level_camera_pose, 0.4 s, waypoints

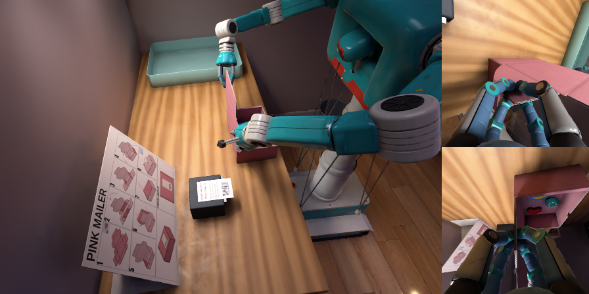R -10 617 884, -4 77 -63, 68 -44 -58, 1, tips 0 -6 122, 8 0 122, 0 8 122, -7 0 123. L 33 617 578, -20 77 60, -85 -44 29, 4, tips 0 9 123, 9 0 124, 0 -8 123, -8 0 124. Base. Camera 795, -4 75 66, 100 6 0
R497654471496577437568456442001t500500500i500500500m500500500r500500500 L508654394480577560415456529004t500500500i500500500m500500500r500500500 B500500500

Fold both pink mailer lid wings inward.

R502654470473577442542455421000t500529474i460500458m500460458r538500457 L512654397459577549411455495000t500470474i458500454m500540457r540500455
